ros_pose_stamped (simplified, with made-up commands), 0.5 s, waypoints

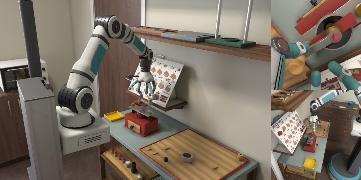R 576 282 268, 0 0 -100, 98 18 0, 43, tips 0 -29 147, 112 -36 129, 17 24 146, -17 24 146, -113 -37 129. Camera -193 -948 818, 46 82 -34, 87 -49 0
pose: {position: {x: 0.5761, y: 0.2815, z: 0.2679}, orientation: {x: 0.639, y: 0.769, z: -0.001, w: 0.001}}
gripper: {position: 0.0427}
thumb: {thumb_x: 0.0000, thumb_y: -0.0294, thumb_z: 0.1466}
index: {index_x: 0.1122, index_y: -0.0362, index_z: 0.1292}
middle: {middle_x: 0.0170, middle_y: 0.0240, middle_z: 0.1465}
ring: {ring_x: -0.0172, ring_y: 0.0237, ring_z: 0.1464}
little: {little_x: -0.1126, little_y: -0.0368, little_z: 0.1293}

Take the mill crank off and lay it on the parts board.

pose: {position: {x: 0.5769, y: 0.2836, z: 0.2195}, orientation: {x: 0.639, y: 0.769, z: -0.001, w: 0.001}}
gripper: {position: 0.0432}
thumb: {thumb_x: 0.0000, thumb_y: -0.0293, thumb_z: 0.1467}
index: {index_x: 0.1125, index_y: -0.0362, index_z: 0.1289}
middle: {middle_x: 0.0169, middle_y: 0.0238, middle_z: 0.1466}
ring: {ring_x: -0.0174, ring_y: 0.0239, ring_z: 0.1465}
little: {little_x: -0.1132, little_y: -0.0367, little_z: 0.1295}
